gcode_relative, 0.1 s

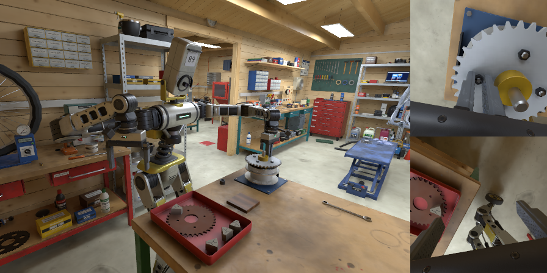R 239 -437 212, 0 0 -100, -86 -51 0, 110. L 510 203 132, 0 0 -100, -18 -98 0, 12. Base. Camera 826 -851 500, -54 80 -26, 82 57 3

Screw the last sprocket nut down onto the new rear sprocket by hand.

T2 G91 G1 X0.0 Y0.0 Z0.0 A0.0 B0.0 C-0.4 S27.3
